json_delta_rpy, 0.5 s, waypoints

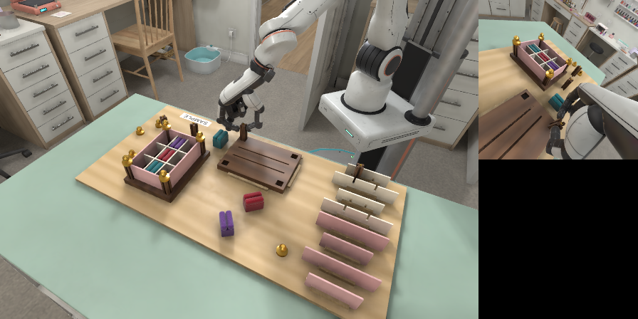R 591 79 62, -13 20 -97, 84 -50 -22, 10, tips 27 44 155, 26 86 157, 9 64 89, -14 61 80, -30 57 78. Camera 853 740 632, -25 -67 -70, -94 35 1

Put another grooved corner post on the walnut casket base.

{"arm": {"position": {"x": 0.0, "y": -0.2, "z": 0.3}, "grip": 0.12, "thumb": {"thumb_x": -2.2, "thumb_y": -3.3, "thumb_z": -0.3}, "index": {"index_x": -1.0, "index_y": 5.9, "index_z": -0.1}, "middle": {"middle_x": -1.0, "middle_y": -1.4, "middle_z": 15.5}, "ring": {"ring_x": 0.2, "ring_y": -3.7, "ring_z": 8.9}, "little": {"little_x": 0.6, "little_y": -2.2, "little_z": 5.0}}}
